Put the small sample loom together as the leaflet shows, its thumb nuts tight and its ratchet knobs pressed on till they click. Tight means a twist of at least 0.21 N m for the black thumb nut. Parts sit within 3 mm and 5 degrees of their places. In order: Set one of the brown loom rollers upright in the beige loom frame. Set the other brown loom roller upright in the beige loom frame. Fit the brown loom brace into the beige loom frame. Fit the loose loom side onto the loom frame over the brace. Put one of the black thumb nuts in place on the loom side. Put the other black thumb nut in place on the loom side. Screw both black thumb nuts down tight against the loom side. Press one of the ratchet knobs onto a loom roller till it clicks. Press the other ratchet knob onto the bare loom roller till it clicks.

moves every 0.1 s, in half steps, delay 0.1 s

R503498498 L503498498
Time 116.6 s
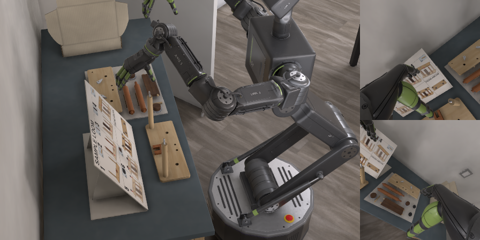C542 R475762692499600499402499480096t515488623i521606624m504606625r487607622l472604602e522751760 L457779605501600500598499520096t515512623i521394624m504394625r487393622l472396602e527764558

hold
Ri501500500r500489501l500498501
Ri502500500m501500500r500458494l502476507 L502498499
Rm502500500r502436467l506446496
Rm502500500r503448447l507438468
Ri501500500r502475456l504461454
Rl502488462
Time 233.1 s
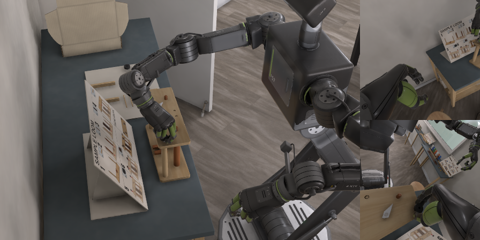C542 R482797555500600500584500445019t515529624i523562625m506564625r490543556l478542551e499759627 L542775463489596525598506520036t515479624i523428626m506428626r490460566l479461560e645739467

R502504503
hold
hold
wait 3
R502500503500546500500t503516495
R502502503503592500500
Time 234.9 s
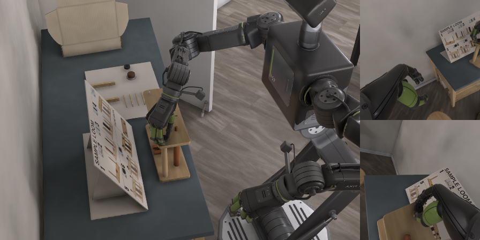C542 R481798555500600499439500421020t515529624i524563626m507565625r490543556l478542551e501771648 L542775463489596525598506520036t515479624i523428626m506428626r490460566l479461560e645739467

Rt500494500i500508500m500506500r500499501l500500501
Rt500494500i500509499m500507499r500498504l501498503
Rm500504500r500499503l501498505
Ri500502500m500501500r500498506l500499504
Rl500499502
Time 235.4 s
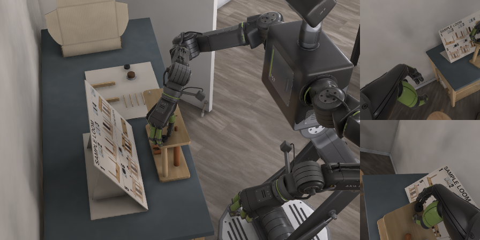C542 R481798555500600500438500422035t515522624i524572625m507573625r490541559l479540554e501772648 L542775463489596525598506520036t515479624i523428626m506428626r490460566l479461560e645739467

Rr500500504l500500502
Rr500501503
R501492502r500500502l500500502
R500486503t500499501i500501500m500501500r500500502
R496476511500502500500r500499501l500500502
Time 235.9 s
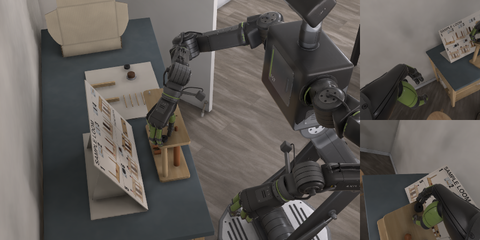C542 R481798555500600500438500421035t515522624i524572626m507572625r490541565l478540557e501771648 L542775463489596525598506520036t515479624i523428626m506428626r490460566l479461560e645739467

R491468524500504500500t500499500
R481468544499508498500l501500501
R469474565500510497500
R460480584499514496500
R456484595499516496500
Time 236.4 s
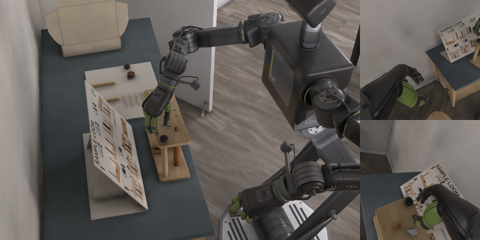C542 R476791566502600500433501426037t515520624i524573626m507573625r490540566l479539559e501768658 L542775463489596525598506520036t515479624i523428626m506428626r490460566l479461560e645739467

R457492597500516497500
R456494598500516497500
R457498597499518496500
R458502598502518496500e526486565
R461506601502520496500
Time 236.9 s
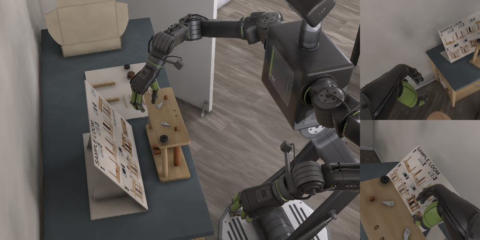C542 R465789589505600498423503436038t515520624i524573626m507573625r490540566l479539559e506767674 L542775463489596525598506520036t515479624i523428626m506428626r490460566l479461560e645739467

R462508600500520497500
R462512600502520499500
R465516601502520499500
R467520599502520499500
R468524601502520499500
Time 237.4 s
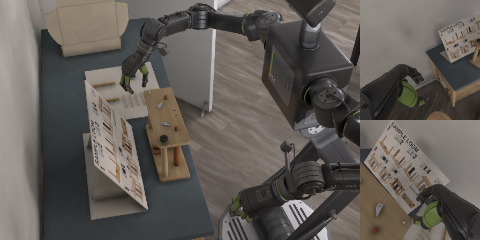C542 R454793619507600498412506453038t515520624i524573626m507573625r490540566l479539559e517764692 L542775463489596525598506520036t515479624i523428626m506428626r490460566l479461560e645739467

R470528597502520499500
R473530597503522500500
R474534596503522500500
R476538598503522500500
R479540596503522500500
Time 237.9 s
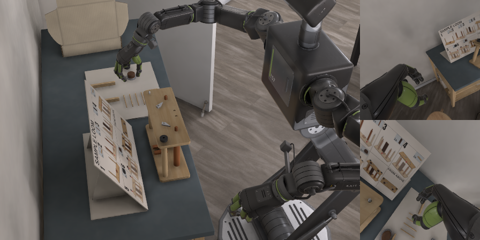C542 R446801643508600499405507470038t515520624i524573626m507573625r490540566l479539559e524764699 L542775463489596525598506520036t515479624i523428626m506428626r490460566l479461560e645739467

R480540594502522503500e525488524
R482542593502522503500e527490523
R485544594502522503500
R486548592502522503500
R486548595502524503500
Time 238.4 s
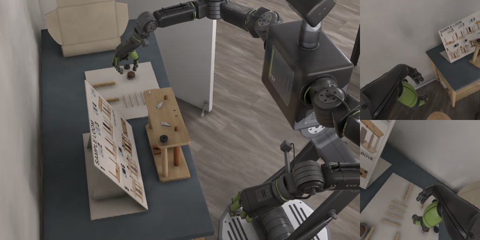C542 R440813669506600499401506491038t515520624i524573626m507573625r490540566l479539559e531763705 L542775463489596525598506520036t515479624i523428626m506428626r490460566l479461560e645739467

R486548592502524503500
R488548594502522503500
R489546593501522504500
R489546593501522504500
R490544587502522506500
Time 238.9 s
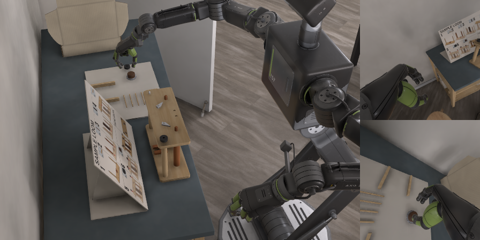C542 R437826695504600499401504512038t515520624i524573626m507573625r490540566l479539559e533765706 L542775463489596525598506520036t515479624i523428626m506428626r490460566l479461560e645739467

R490538577502520506500
R493526560502514503500
R495516541501510502500
R498506521
R500502507501502502500
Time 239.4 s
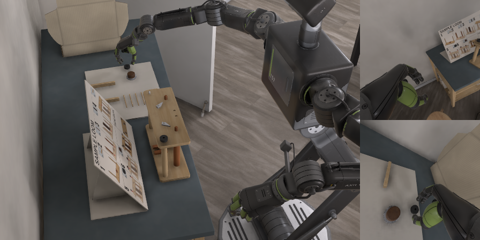C542 R434836714501600500404501528038t515520624i524573626m507573625r490540566l479539559e531769703 L542775464489596525598506520036t515479624i523428626m506428626r490460566l479461560e645739467

hold
hold
hold
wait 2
R502496499
R502496496
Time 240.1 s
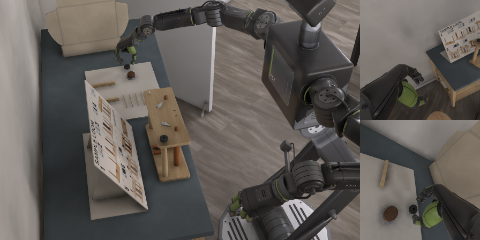C542 R434837715500600500404500529038t515520624i524573626m507573625r490540566l479539559e531770703 L542775464489596525598506520036t515479624i523428626m506428626r490460566l479461560e645739467

hold
R502498499
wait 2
R502502499t500501500i500499500m500499500
R502508499
R503514500
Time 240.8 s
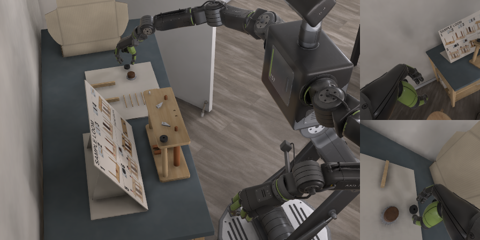C542 R434837715500600500404500529037t515520624i524573626m507573625r490540566l479539559e531770703 L542775464489596525598506520036t515479624i523428626m506428626r490460566l479461560e645739467

R503520500
R502520499
R502518499
R502512499
R500506500
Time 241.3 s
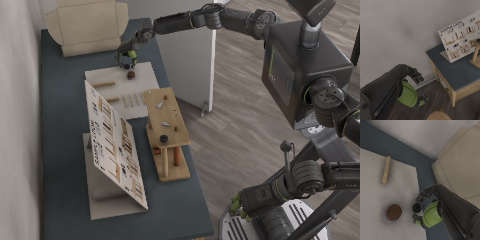C542 R434842715500600500404500529036t515521624i524572626m507572625r490540566l479539559e530772701 L542775464489596525598506520036t515479624i523428626m506428626r490460566l479461560e645739467

hold
hold
Rt500504500i500495500m500495500
hold
Rt500504500i500494500m500495500
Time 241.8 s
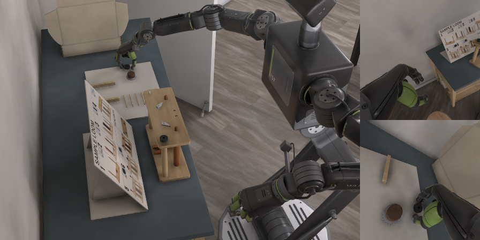C542 R434843715500600500404500529032t515523624i524570626m507570625r490540566l479539559e530773701 L542775463489596525598506520036t515479624i523428626m506428626r490460566l479461560e645739467

Rt500504500i500494500m500495500
R503498500i500494500m500495500
Rt500504500i500494500m500495500
Rt500499500i500499500m500495500
Rt500504499i499497499m500498499
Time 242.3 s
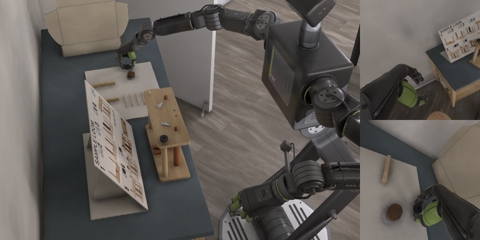C542 R434843715500600500404500529022t515526625i524563626m507563626r490540566l479539559e530773701 L542775463489596525598506520036t515479624i523428626m506428626r490460566l479461560e645739467

Rt501511497i499495498m499497498r500501498l500500498
Rt501516496i499493498m499496497r500500497
Rt501512497i499495498m500496498l501500497
Ri499494498r500500497
Rt502511497i499493498r500500497l501500498
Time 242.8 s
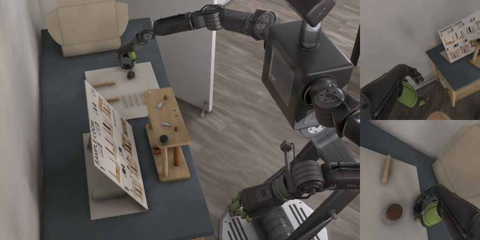C542 R434843715500600500404500529020t515527624i524563625m506563625r490540563l479539557e530773701 L542775463489596525598506520036t515479624i523428626m506428626r490460566l479461560e645739467

Rt502512497m500495498r500500497l500500498
Rr500500497l500500498
Rl500500498 L501498502
R502492499t501513497r500501497l500501498 L493500508
R502486499i499492498l500501498 L482504516502502499500
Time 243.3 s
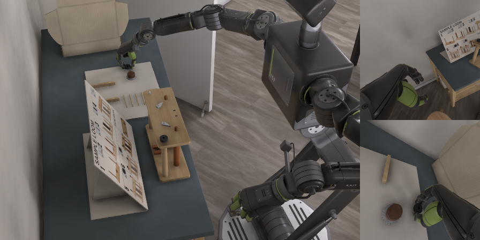C542 R434843715500600500404500529020t515527624i524563626m507562625r491540559l479540554e530773701 L541775464489596525598506520036t515479624i523428626m506428626r490460566l479461560e645739467

R500474497500498500500m499494498l500501498 L464508532504504499500
R500466490500494500500t502514497r499501499 L449512545506506498500
R502462479502486499500l500501499 L439514558506506495500
R502460466503476500500 L432514566505506496500
R502462456503470500500t502515496i498491497r500501499e507478512 L432512570505504496500
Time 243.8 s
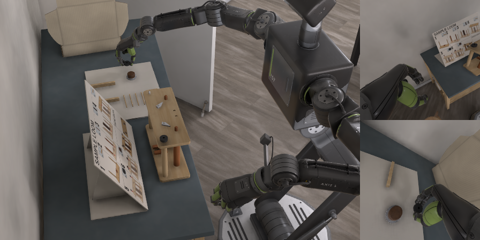C542 R434835711500600501402500521020t515528624i524562626m506562625r490541557l478541551e531770703 L528778476493595529599502515036t515479624i523428626m506428626r490460566l479461560e633743461

R505464449502466499500 L434510576504502495500
R508464447502464499500r500502499 L438510578501502494500
R509462446502464499500 L440508580499502496500
R511462447502464499500 L442506580496500495500e401522501
R512462446500464500500 L446506582495498496500
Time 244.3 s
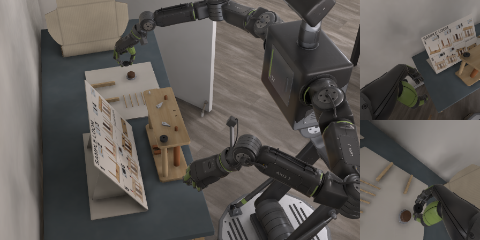C542 R435825696500600504401501485019t515528624i524562626m506562625r490543556l478542551e533764706 L509781499499595531599496514036t515479624i523428626m506428626r490460566l479461560e602754457

R515464444500464500500 L450504587494496495500
R517464442500464500500 L451506589491494494500
R518464444500464500500 L454506589489494496500
R520462443500464500500 L457508589488494497500
R521464442500464500500 L458510591486494498500
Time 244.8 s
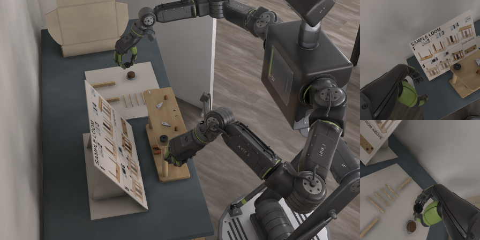C542 R439817682498600505410501456019t515528624i524562626m506562625r490543556l478542551e534763707 L497783521502597523598493518036t515479624i523428626m506428626r490460566l479461560e578757463

R523464441500464500500 L459512593484492499500e398494561
R523466441500464500500 L461516591483492500500
R524466442500464500500 L463518587481492502500
R524466442499466498500e486494491 L467520579482494503500
R526466441499464498500 L471520569484496502500
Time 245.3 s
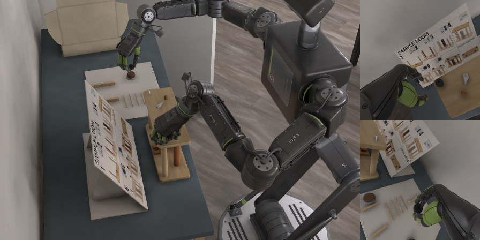C542 R445807665497600504433501426019t515528624i524562626m506562625r490543556l478542551e532762706 L484789547502600506596497527036t515479624i523428626m506428626r490460566l479461560e547756486

R529468441500464500500 L479514548488496504500
R528472444500464500500 L489508528492498503500
R527472443499464498500 L497504512
R528474444499464498500
R527476445500464500500
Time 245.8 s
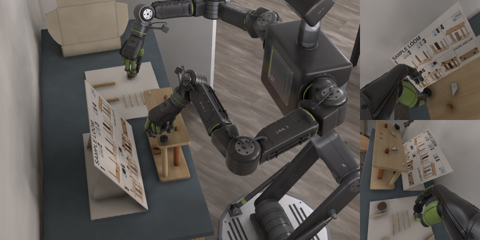C542 R451801651496600503459501409019t515528624i524562626m506562625r490543556l478542551e528762703 L480791555500600500596500528036t515479624i523428626m506428626r490460566l479461560e541756494

R528476447500464500500
R526478448499466498500
R526480448499466498500
R526484451499464498500
R524484452499464498500
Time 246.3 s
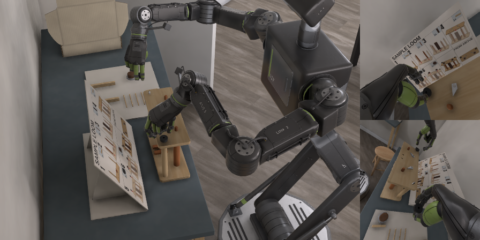C542 R458796637496600501492501400019t515528624i524562626m506562625r490543556l478542551e522764697 L480791555500600500596500528036t515479624i523428626m506428626r490460566l479461560e541756494

R524486452500464497500
R524488452500464497500t501516495
R523490453500466497500
R521492457499466496500
R519494461499468496500
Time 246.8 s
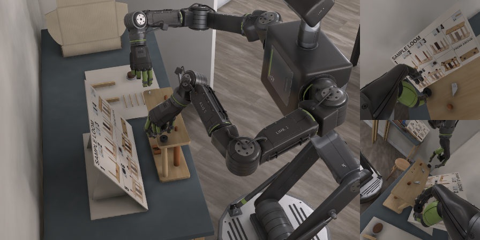C542 R463793624498600500525501403019t514528624i524562626m506562625r490543556l478542551e514766688 L480791554500600500596500528036t515479624i523428626m506428626r490460566l479461560e541756494

R517496465500472497500
R513496473499480498500
R508496484500486500500e490494483
R507496492
hold
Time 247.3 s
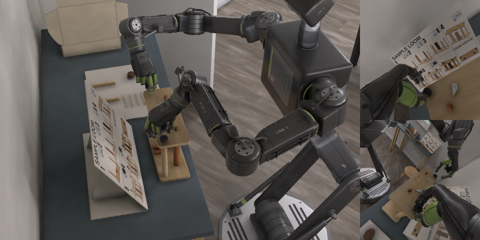C542 R466792617500600500545500411019t514528624i524562626m506562625r490543556l478542551e509766680 L480791554500600500596500528036t515479624i523428626m506428626r490460566l479461560e541756494

hold
R502498499
hold
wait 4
R504498499t502515496i498490497 L503496498
hold
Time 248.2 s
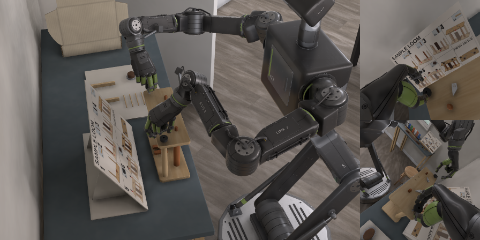C542 R466793617500600500545500411019t514528624i524562626m506562625r490543556l478542551e509765680 L480791555500600500596500528036t515479624i523428626m506428626r490460566l479461560e541756494

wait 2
R503498498
R503500498
R503502498
R504502499
R504502499
